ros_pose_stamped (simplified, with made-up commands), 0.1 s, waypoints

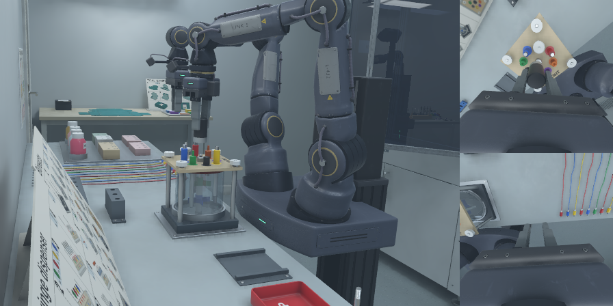R 311 -340 282, 0 0 -100, 0 -100 0, 25. L 335 -23 272, 0 0 -100, -76 -65 0, 35. Base. Camera 722 1091 432, -38 -90 -19, -92 38 5
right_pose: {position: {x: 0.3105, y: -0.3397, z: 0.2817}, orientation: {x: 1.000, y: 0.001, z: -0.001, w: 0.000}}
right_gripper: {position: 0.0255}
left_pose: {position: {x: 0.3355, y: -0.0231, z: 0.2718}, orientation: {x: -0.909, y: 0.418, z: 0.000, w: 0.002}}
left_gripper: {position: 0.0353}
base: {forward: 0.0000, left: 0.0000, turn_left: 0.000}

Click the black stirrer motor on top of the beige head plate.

right_pose: {position: {x: 0.3106, y: -0.3388, z: 0.2816}, orientation: {x: 1.000, y: 0.002, z: 0.000, w: -0.001}}
left_pose: {position: {x: 0.3312, y: -0.0266, z: 0.2604}, orientation: {x: -0.906, y: 0.423, z: 0.001, w: 0.000}}
left_gripper: {position: 0.0000}
base: {forward: 0.0006, left: -0.0002, turn_left: 0.000}
